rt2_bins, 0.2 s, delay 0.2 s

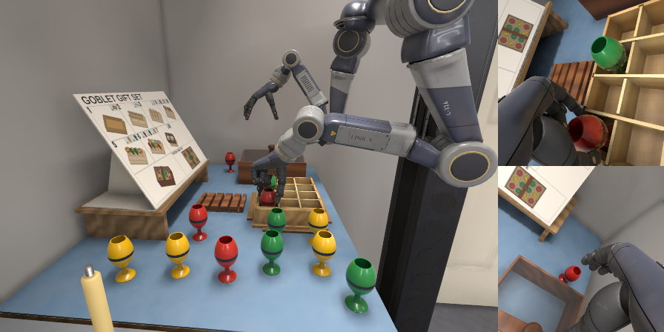R 384 -277 253, 0 0 -100, 100 0 0, 96, tips 15 -12 123, 21 106 124, 4 106 125, -13 107 122, -28 104 102. L 348 90 79, 10 11 -99, -71 71 1, 32, tips 14 -13 124, 15 -76 126, 7 -44 66, -10 -41 59, -22 -41 53. Base. Camera 340 719 364, 9 -95 -30, -100 -9 -1

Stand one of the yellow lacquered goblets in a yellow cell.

0 128 128 128 128 128 128 0 128 128 128 128 128 128 128 128 128 128 128 128 128 128 128 134 133 149 128 128 134 147 128 128 128 128 128 128 128 128 129 128 128 129 129 129 130 128 128 128
